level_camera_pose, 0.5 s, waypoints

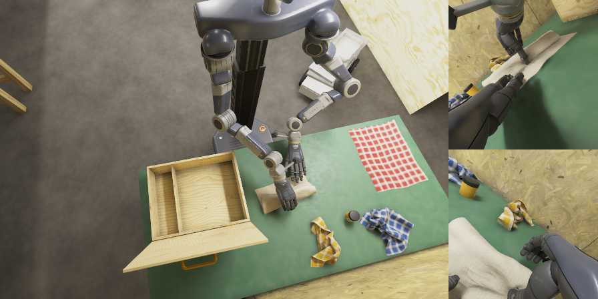R 310 1180 231, 20 95 -24, 36 -29 -89, 61, tips 15 9 124, 21 85 125, 4 85 125, -13 85 121, -28 88 109. L 346 1232 417, 3 96 -29, -7 29 95, 30, tips 55 -103 75, 27 -143 97, 4 -153 102, -18 -145 97, -40 -123 85. Base. Camera 2060, 0 92 39, 100 0 0
R578795308520595476536471411061t500500500i500500500m500500500r500500500l500500500 L587808354503596471493529595030t500500500i500500500m500500500r500500500l500500500 B500500500

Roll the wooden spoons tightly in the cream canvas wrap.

R578796307516598486536481409061t500500499i500501500m500501500 L578808355506595470485531594030i500499501
